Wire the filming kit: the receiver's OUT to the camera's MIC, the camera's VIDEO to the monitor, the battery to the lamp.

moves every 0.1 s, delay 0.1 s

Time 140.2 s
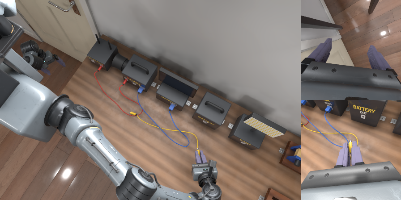C573 R558779272500565576600500500011e490691239 L363835398530594487411523461094e320797323

R540500498500518500500
R541503498500518500500
R543508498500518499500
R545514497500518499500
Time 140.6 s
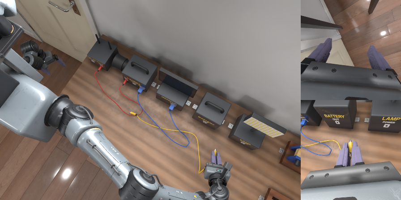C573 R576780271521564574596501473010e493696239 L363835398530594487411523461094e320797323

R546521497500516500500
R545527497499514500500
R542529502499511499500
R537527508499508499500
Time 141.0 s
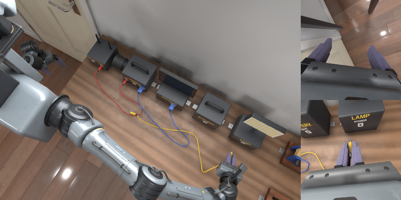C573 R596790270535564568588501453010e500712244 L363835398530594487411523461094e320797323

R528517515500505499500
R517507518
R508502512
hold
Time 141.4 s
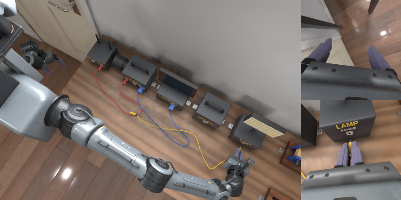C573 R604794276539564566586500449010e505719250 L363835398530594487411523461094e320797323

hold
hold
R501500502
R502499504
